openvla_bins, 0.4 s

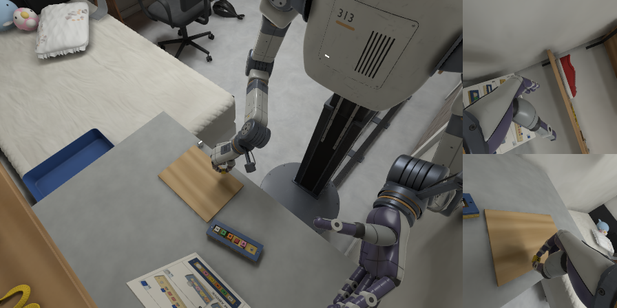R -28 57 925, 3 52 85, -100 2 2, 2, tips 15 35 124, 15 61 125, 6 45 62, -10 42 56, -22 42 51. L 139 155 352, -98 9 -19, -14 -95 29, 96, tips 15 12 123, 21 -106 124, 4 -106 125, -13 -107 122, -28 -104 102. Base. Camera 1642, -3 -53 -85

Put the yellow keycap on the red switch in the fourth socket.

118 137 123 127 98 80 0 128 128 128 128 128 128 128 128 128 128 128 128 128 128 128 128 128 128 128 128 128 255 128 128 128 128 128 128 128 128 128 128 128 128 128 128 128 128 128 128
